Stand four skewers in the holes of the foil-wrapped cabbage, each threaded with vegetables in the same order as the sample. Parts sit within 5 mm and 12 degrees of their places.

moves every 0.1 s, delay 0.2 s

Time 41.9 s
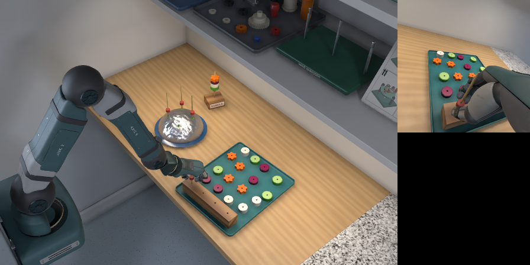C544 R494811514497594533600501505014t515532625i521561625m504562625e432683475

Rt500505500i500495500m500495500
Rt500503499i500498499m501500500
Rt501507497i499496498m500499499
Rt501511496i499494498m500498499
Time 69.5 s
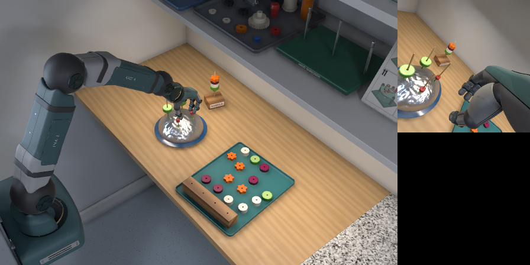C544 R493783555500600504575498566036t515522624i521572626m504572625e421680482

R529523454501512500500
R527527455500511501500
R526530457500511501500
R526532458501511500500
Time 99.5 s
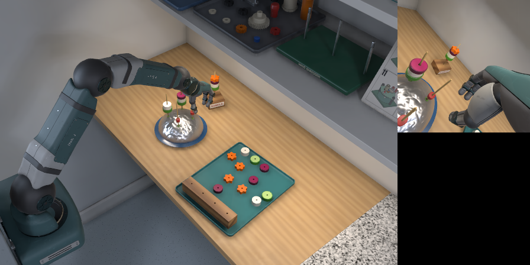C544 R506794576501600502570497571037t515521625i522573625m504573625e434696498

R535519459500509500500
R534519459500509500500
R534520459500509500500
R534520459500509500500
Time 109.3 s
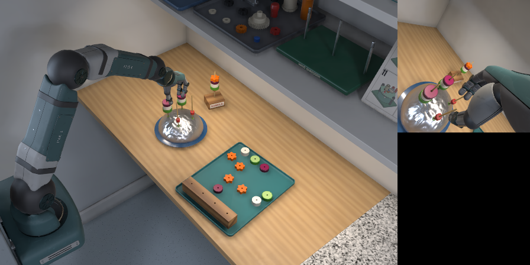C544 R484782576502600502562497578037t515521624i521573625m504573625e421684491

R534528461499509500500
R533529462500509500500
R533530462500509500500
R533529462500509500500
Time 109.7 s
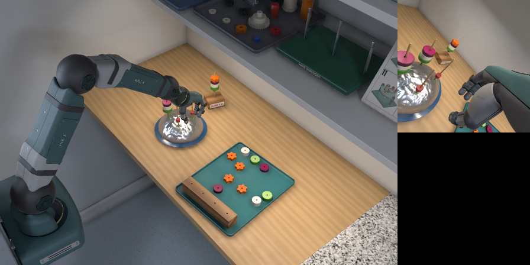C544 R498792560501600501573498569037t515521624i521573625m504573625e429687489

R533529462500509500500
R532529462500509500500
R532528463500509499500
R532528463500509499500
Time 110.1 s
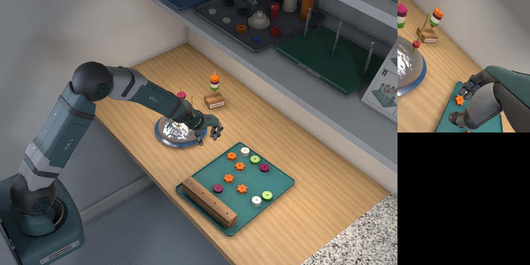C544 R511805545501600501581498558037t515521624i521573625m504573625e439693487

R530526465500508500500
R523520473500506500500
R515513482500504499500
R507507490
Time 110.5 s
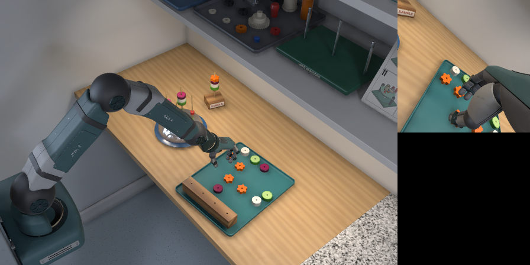C544 R523816531501600501588498548037t515521624i521573625m504573625e448699484

R503503496
hold
hold
hold
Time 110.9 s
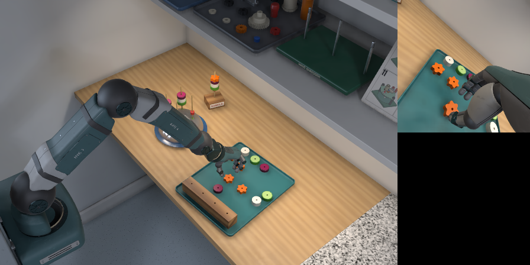C544 R526819527502600501589498546037t515521624i521573625m504573625e449701484

R500508499
R500517499
R500519500
R500515500
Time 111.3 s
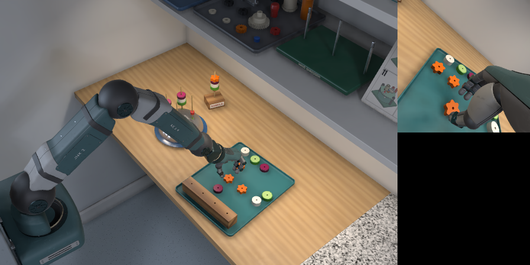C544 R526822527502600501589498546037t515521624i521573625m504573625e451703484

R500509500
R500505500
R500502500
hold
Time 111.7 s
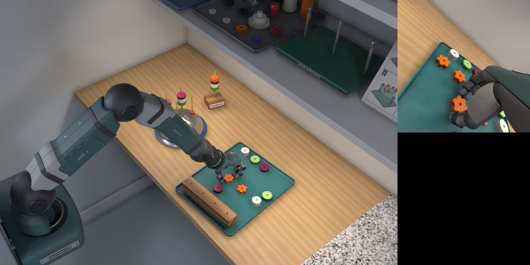C544 R526827527502600501589498546037t515520624i521573625m504573625e453705485

Rt500505500i500495500m500495500
Rt500505500
Rt500505500i500494500m500495500
Rt500505500i500494500m500495500
Rt500501500i500494500m500495500
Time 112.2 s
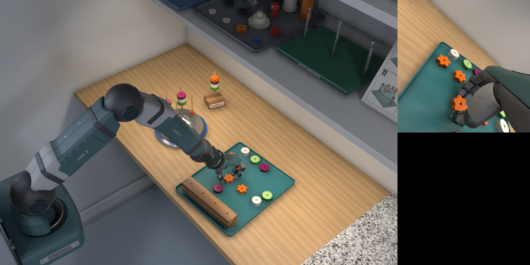C544 R526827527502600501589498546030t515523625i521568626m504568625e453705485

Rt500503499i500498499m500499499
Rt500508499i499497499m500499499
Rt501512497i499495498
Rm500498499
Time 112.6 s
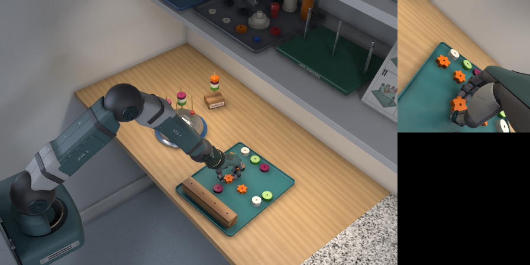C544 R526827527502600501589498546028t515523625i521566626m504566625e453705485

Ri500493498m500496499
hold
hold
R500493500t500509499i500494499m500497499
R499485501t500508499
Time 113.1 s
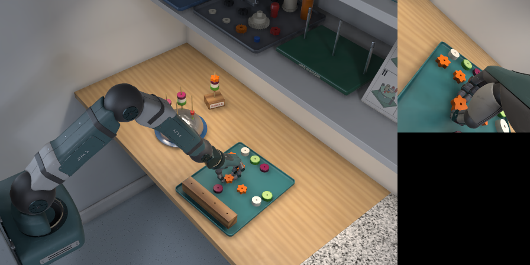C544 R526827527502600501589498546026t515525624i521566625m504566625e453706485

R496476508500499500500t500507499i500495499
R491471516500497500500m500498499
R485469526500494500500i499496499
R480468533500493500500t501507499
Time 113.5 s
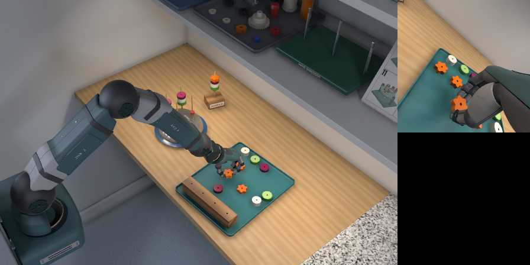C544 R524818530502600501588497548027t515524625i522566626m504566625e448700485

R479468537500492501500
R478467539500492501500t501506499
R478467539500492500500
R478467539500492500500
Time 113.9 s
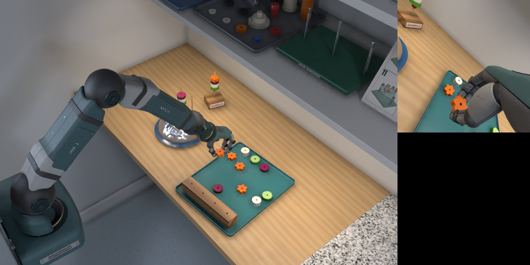C544 R516805545502600501582498557027t515524625i521566626m504566625e440694487

R478468539500492500500i500496499
R477468539500492500500t500506499
R477468539500492500500
R477468540500492500500
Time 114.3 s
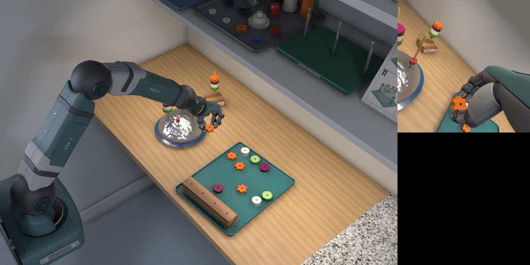C544 R507791561502600501575498566027t515524625i521566626m504566625e432690490

R476471541500492501500
R475474542500492501500
R474478544501492500500
R474483545501492500500
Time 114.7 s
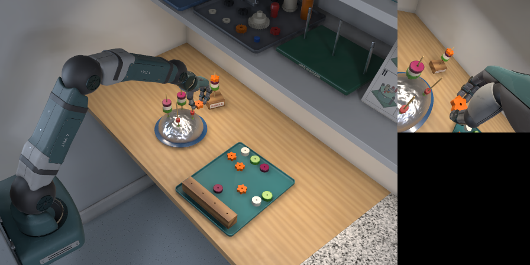C544 R497778577501600501567498575027t515524625i521566626m504566625e427689494

R474489545500492500500
R475493543500493500500
R480497533500495500500
R487499522501497500500
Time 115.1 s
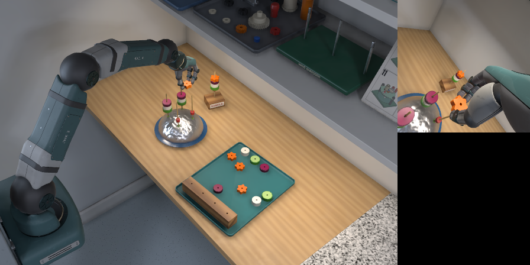C544 R487773596501600501558498582027t515524625i521566626m504566625e425693501

R493500511501498500500
hold
R499501500
hold
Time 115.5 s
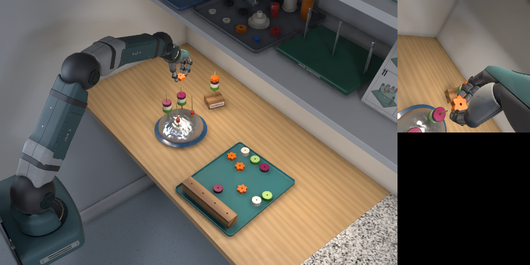C544 R484773602501600502555498584027t515524625i521566626m504566625e424695504

hold
hold
R501510500
R501519500
R501520500
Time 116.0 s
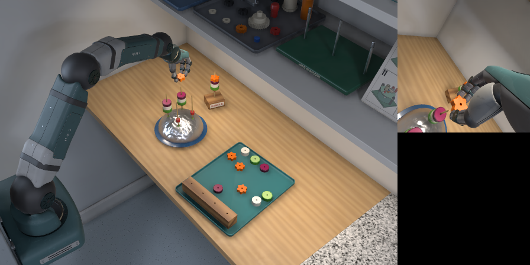C544 R484773602501600502555498584027t515524625i521566626m504566625e424695505

R500515500
R500512499
R500513500500500500500
R500519500
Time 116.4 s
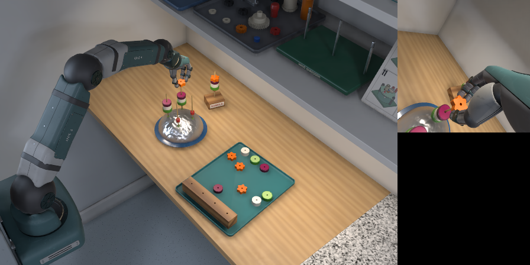C544 R484781602501600502555498584027t515524625i521566626m504566625e425697506

R500525501
R500522501
R500514500t500505499i500497499m500499500
R500507500t500502500i500499500
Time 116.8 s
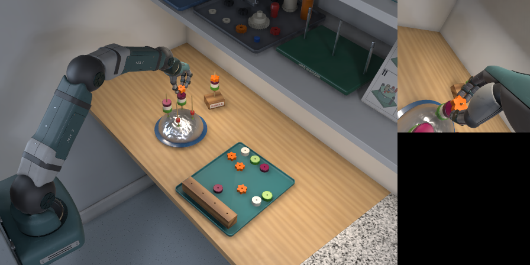C544 R484790602501600502555498584027t515524625i521566626m504566625e427700508

Rt500499500i500501500m500501500
R500501500t500497500i500503500m500503500
Rt500495500i500505500m500505500
hold
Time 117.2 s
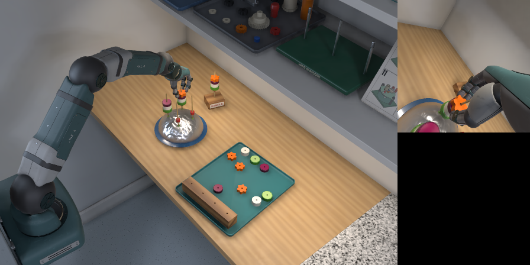C544 R484792602501600502555498584029t515523625i521567626m504567625e427701509

Rt500499500i500504500m500503500
R500498500m500502500
R500491500t500502500
R501484499
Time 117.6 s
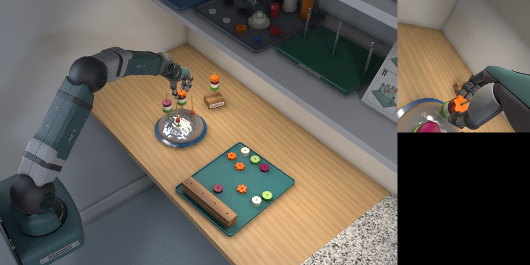C544 R484792602501600502555498584038t515519625i521572626m504572625e427701509

R504479494500501500500
R510480488500502500500
R518492479500504500500
R525508471500506500500
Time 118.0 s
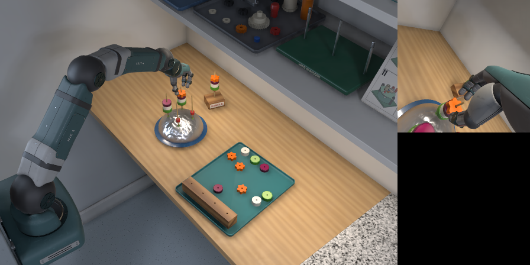C544 R485785601501600502556498583037t515521625i521573626m504573625e426698506

R531518466500508500500
R533523462500508500500
R534525460500509500500
R535524460500509500500
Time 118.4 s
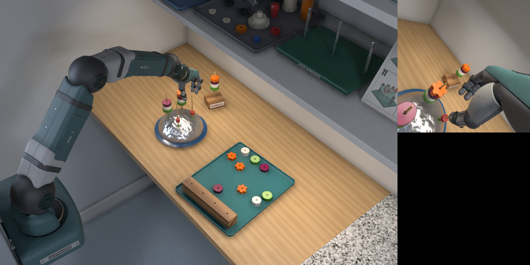C544 R496789589501600502563498577037t515521625i521573626m504573625e431697501

R535524460500509500500
R535524460499508500500
R535525460499508500500
R535524460500509500500
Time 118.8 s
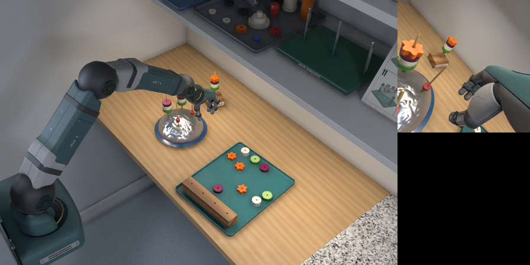C544 R510799572501600502573498569037t515521625i521573626m504573625e438699497

R535524460500509500500
R535524460500509499500
R534524461500508499500
R532522464500508500500
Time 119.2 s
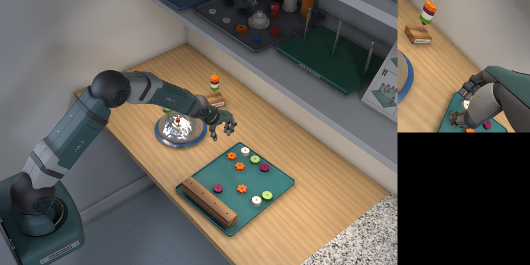C544 R524810556501600501581498559037t515521625i521573626m504573625e447704493

R524517471500506500500
R516511480500504500500
R508506490
R503503496
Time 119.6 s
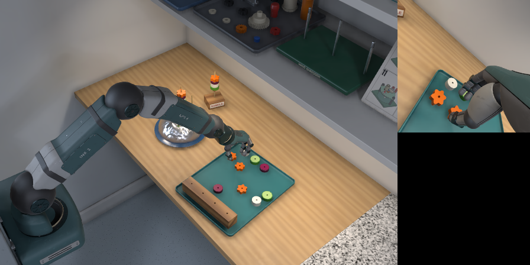C544 R535818543501600501586498550037t515521625i521573626m504573625e453710490

hold
hold
hold
R500508500
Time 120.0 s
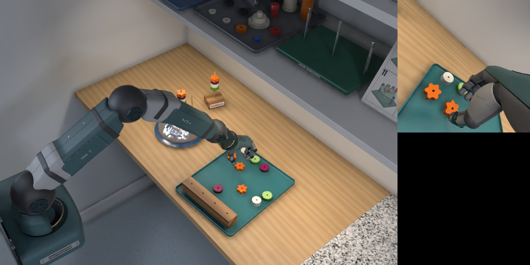C544 R536819541502600501587498550037t515521625i521573626m504573625e454710490

R500516500
R500518499
R500515499
R500509500
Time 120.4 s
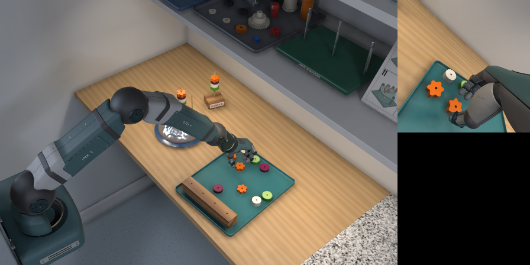C544 R536824541501600501587498550037t515521625i521573626m504573625e455713490

R500506500
hold
hold
Rt500506500i500494500m500495500
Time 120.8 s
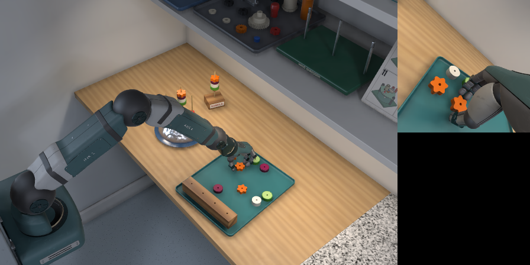C544 R536827541502600501587498550037t515521625i521573626m504573625e456715491

hold
Rt500506500i500494500m500495500
R500501500t500506500i500494500m500495500
Rt500501500i500499500m500495500
Rt500505499i500497499m500499500
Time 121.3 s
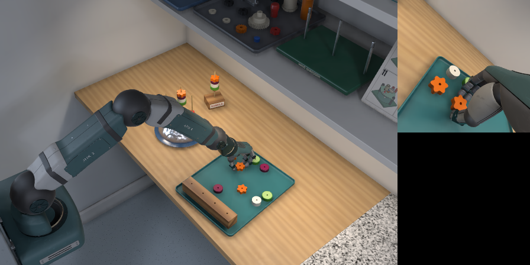C544 R536827541501600501587498550029t515524625i521568626m504568626e456715491

Rt501509498i499495499m500499499
Rt501513497i499492498m501498499
Rm501497499
hold
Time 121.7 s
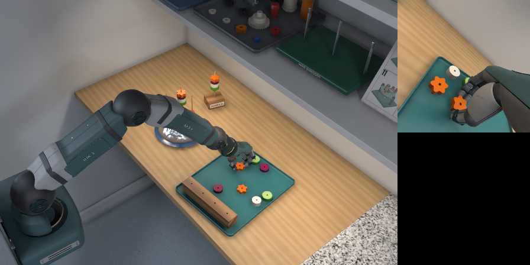C544 R536827541502600501587498550027t515525625i521567626m504567626e456715491

hold
R500494500t501510498i500494499
R499486501t501509498m500498499
R494476505500499500500t501507499i500495499
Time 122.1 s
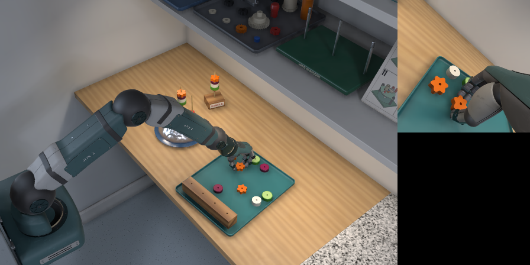C544 R536826541501600501587498550026t515525625i521567626m504567626e456714491

R486471510500497500500t501506499i500496499m500498499
R477468517500495500500
R471467522500494500500
R468467525500493500500
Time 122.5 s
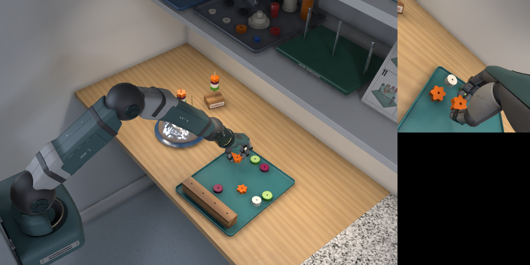C544 R531815545502600501585498553027t515525625i522567626m504567625e450706490

R466467526500493500500
R465468526500493500500
R466467526500493501500
R466467527500493501500
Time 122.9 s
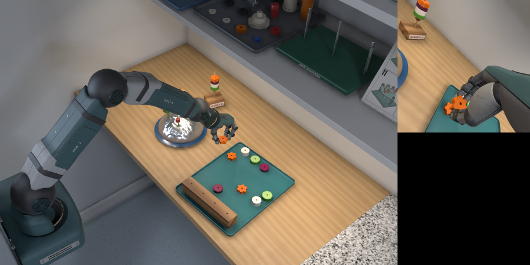C544 R517801555502600501579497561027t515525625i522567626m504567625e440696491

R466467527500493501500
R466468527500493500500
R465468527500492500500
R464470528500492500500
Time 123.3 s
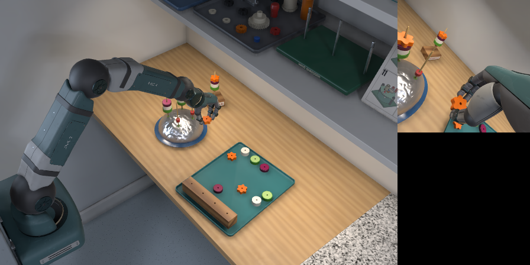C544 R503787566502600501572498569027t515525625i522567626m504567625e430689491

R462473529500492500500
R460479530500491500500
R459484531500491501500
R459489532500491501500
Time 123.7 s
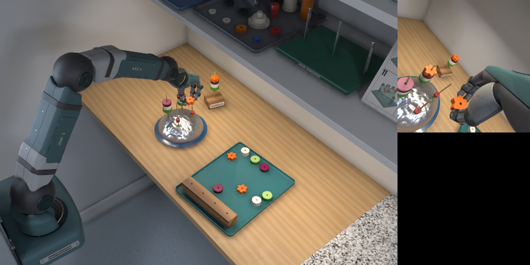C544 R488776578502600502563498578027t515525625i522567626m504567625e422685491

R461493530500492500500
R470497523500494500500
R480499515500496500500
R489501508
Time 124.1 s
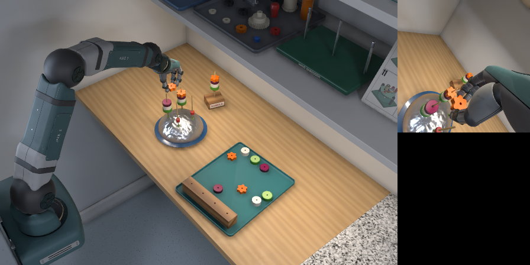C544 R473773589501600502554498584027t515525625i522567626m504567625e417685494

R496501503
R499501500500500500500
hold
hold
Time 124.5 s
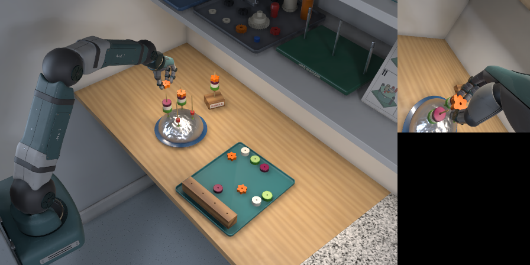C544 R471773591501600502552498585027t515525625i522567626m504567625e416685495

hold
R500510500
R500519499
R500520499
R500515499
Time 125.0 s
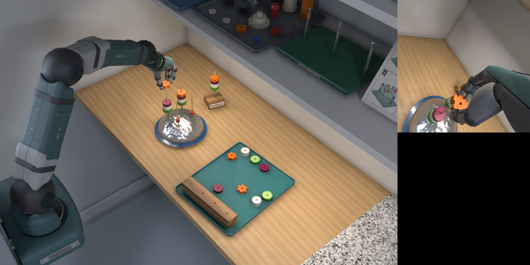C544 R471776591501600502552498585027t515525625i522567626m504567625e417686496

R500512500
R500513500
R501519501
R500525501
